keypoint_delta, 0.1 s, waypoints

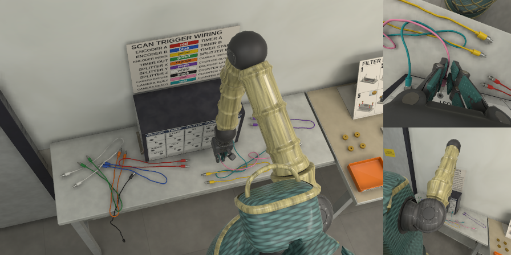R 174 1668 804, -1 100 3, -97 0 -25, 11. Base. Camera 1729, 3 87 49, 100 -3 0

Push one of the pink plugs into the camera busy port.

R500501499490499498511499504 B500500500
